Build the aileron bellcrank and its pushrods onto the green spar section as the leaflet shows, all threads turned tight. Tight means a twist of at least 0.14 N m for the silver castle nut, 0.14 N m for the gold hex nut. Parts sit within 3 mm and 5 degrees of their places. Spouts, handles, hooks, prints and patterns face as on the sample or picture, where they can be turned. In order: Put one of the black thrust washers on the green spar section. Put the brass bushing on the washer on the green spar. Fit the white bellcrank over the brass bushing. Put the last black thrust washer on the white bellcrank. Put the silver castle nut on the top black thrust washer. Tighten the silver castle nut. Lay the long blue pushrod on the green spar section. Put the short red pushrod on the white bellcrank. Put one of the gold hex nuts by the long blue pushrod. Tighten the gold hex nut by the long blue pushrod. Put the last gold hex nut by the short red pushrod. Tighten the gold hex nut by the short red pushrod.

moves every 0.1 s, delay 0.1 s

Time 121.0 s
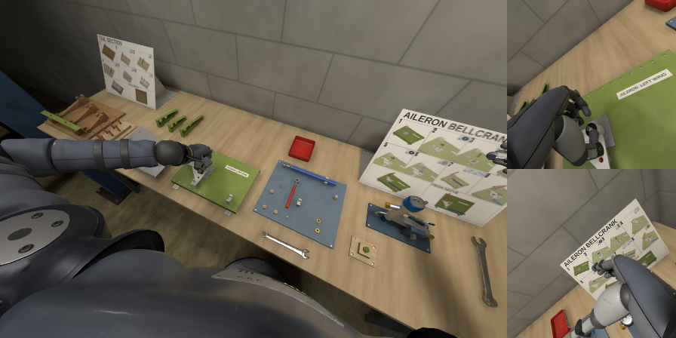C556 R622563304450543575587529540096t515488623i521606624m504606625r487607622l472604602e624590197 L456637348500600500472500404013t517473606i517433608m506457574r490460564l479462558e379561297 E517556

L541498492r500500502
L541499492l500499501
L543501492500501500500
L547502491e536519530
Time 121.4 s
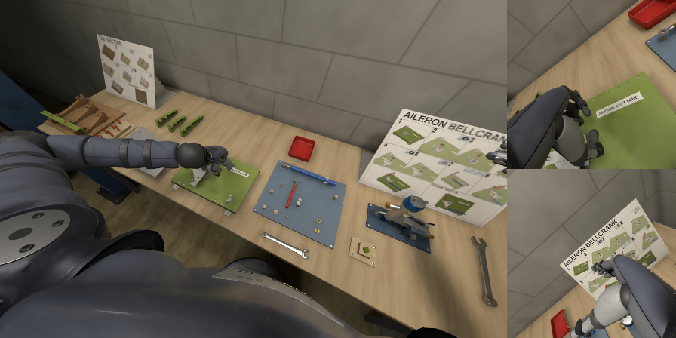C556 R622563304450543575587529540096t515488623i521606624m504606625r487607622l472604602e624590197 L473637344500600500471500404013t517473606i517433608m506457574r490460566l479461559e390569308 E517556

L549502490500501500500e542518530
L550502490
L550502491500501500500
L549502490
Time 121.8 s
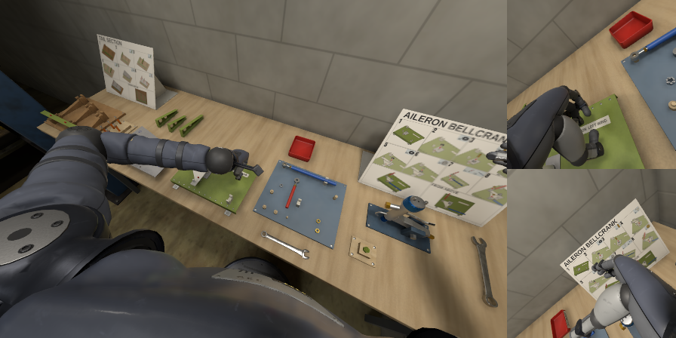C556 R622563304450543575587529540096t515488623i521606624m504606625r487607622l472604602e624590197 L495638340500600500470500405013t517473606i517433608m506457574r490460566l479461559e409578320 E517556

L548503490e548514517
L547505491500501500500
L544507492
L540509492
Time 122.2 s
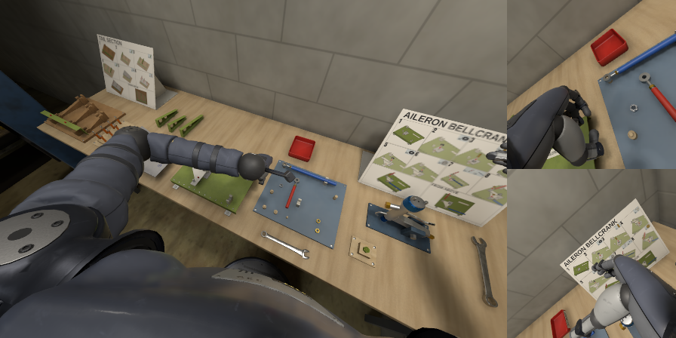C556 R622563304450543575587529540096t515488623i521606624m504606625r487607622l472604602e624590197 L515639336500600500468500405013t517473606i517433608m506457574r490460566l479461559e430584326 E517556

L532509493
L521508495e522505501
L511505498
L504502500
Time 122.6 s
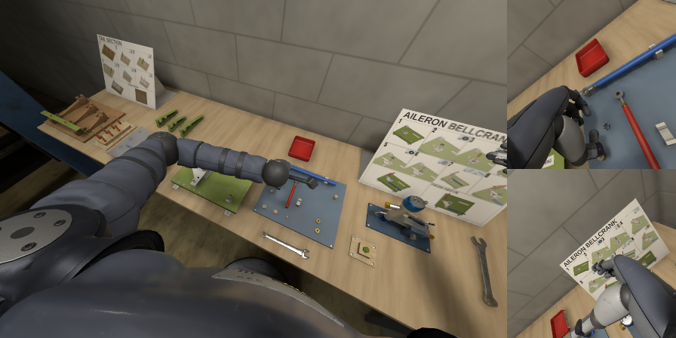C556 R622563304450543575587529540096t515488623i521606624m504606625r487607622l472604602e624590197 L527643334500600500468500405013t517473606i517433608m506457574r490460566l479461559e440587326 E517556

L501500500500501499500
hold
hold
L499505499
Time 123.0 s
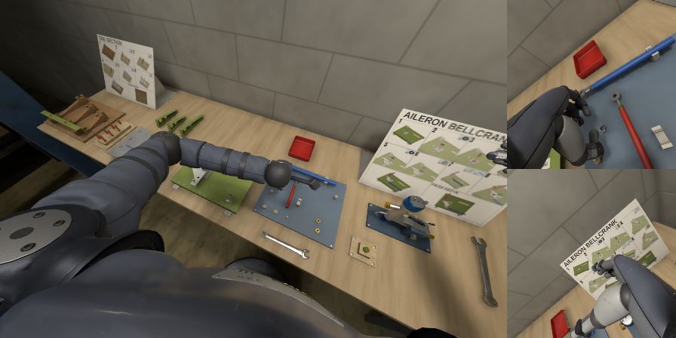C556 R622563304450543575587529540096t515488623i521606624m504606625r487607622l472604602e624590197 L528643334500600500468500405013t517473606i517433608m506457574r490460566l479461559e440587326 E517556

L499511499
L499514500
L500514500
L500514500
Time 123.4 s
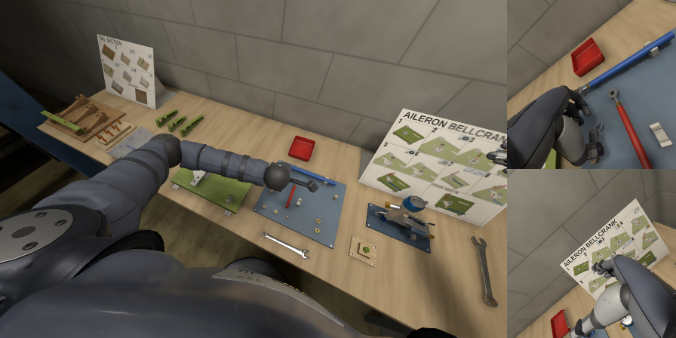C556 R622563304450543575587529540096t515488623i521606624m504606625r487607622l472604602e624590197 L528648334500600500468500405013t517473606i517433608m506457574r490460566l479461559e440590325 E517556

L500513499
L499512500
L499510500
L500505500
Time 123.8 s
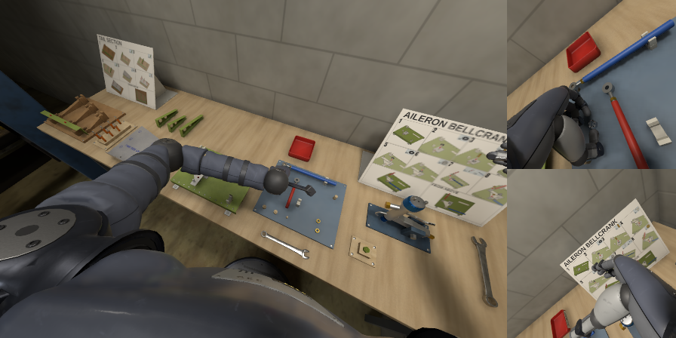C556 R622563304450543575587529540096t515488623i521606624m504606625r487607622l472604602e624590197 L528653334500600500468500405013t517473606i517433608m506457574r490460566l479461559e440592323 E517556

hold
Lt500496500i500504500
Lt500495500i501505500
Li501505500
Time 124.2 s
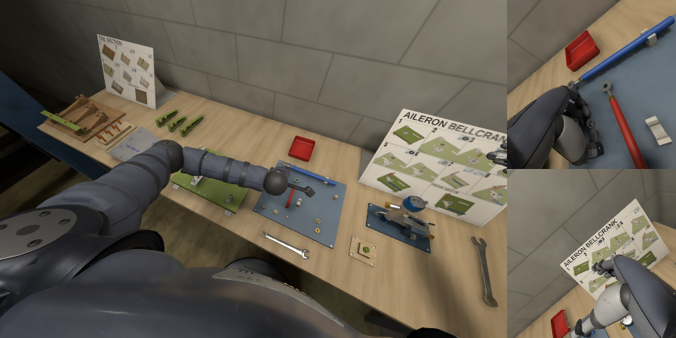C556 R622563304450543575587529540096t515488623i521606624m504606625r487607622l472604602e624590197 L528654334501600500468500405009t517471606i518436608m506457574r490460566l479461559e440592323 E517556

Li501505500
Li500505500
Lt500499500i500505500
Lt500497500i500505500
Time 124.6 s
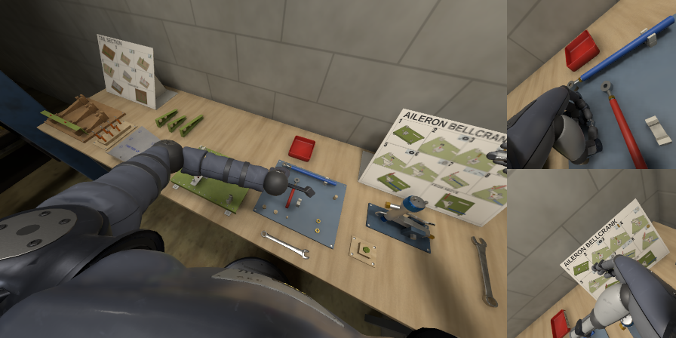C556 R622563304450543575587529540096t515488623i521606624m504606625r487607622l472604602e624590197 L528654334501600500468500405004t517468607i518441608m506457574r490460566l479461559e440592323 E517556

Lt500496500i500505500
Lt500499499i500501499
Lt501497498i501503498m500500498r500500498l500500498
Lt501496497i501504497m500500497r500500497
